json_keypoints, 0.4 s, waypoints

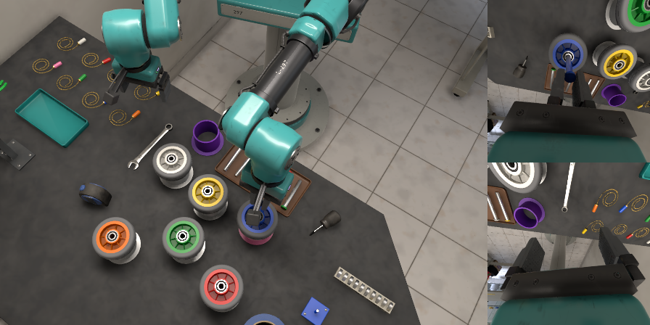R 671 -250 216, 0 0 -100, 0 -100 0, 94. L 860 86 193, 17 -4 -98, -23 -97 0, 17. Camera 1170 122 1032, -41 -10 -91, -26 97 1
{"right": {"points": [671.2, -250.4, 335.8, 671.2, -193.4, 215.8, 671.2, -307.4, 215.8]}, "left": {"points": [840.0, 91.0, 311.1, 856.1, 68.3, 192.9, 864.7, 104.2, 192.9]}}

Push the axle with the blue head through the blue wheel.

{"right": {"points": [671.2, -250.3, 335.9, 671.1, -193.3, 215.9, 671.2, -307.3, 215.9]}, "left": {"points": [841.7, 90.3, 306.3, 858.8, 71.3, 188.1, 865.7, 100.0, 188.1]}}
